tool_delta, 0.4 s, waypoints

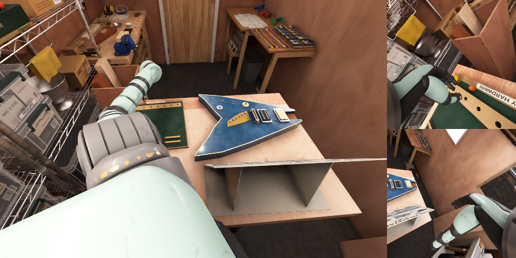R 284 31 124, 0 100 0, 87 0 50, 81, tips 13 -10 103, 18 89 104, 3 90 105. L -270 540 674, 0 100 0, 97 0 -26, 19, tips 12 -24 105, 20 -55 105, 5 -55 105. Base. Head 60 49. Camera 605, 0 75 66, 100 0 0

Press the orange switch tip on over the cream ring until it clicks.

R500500500t500500500 L507500507500500500501t500500500i500500500m500500500 E499499
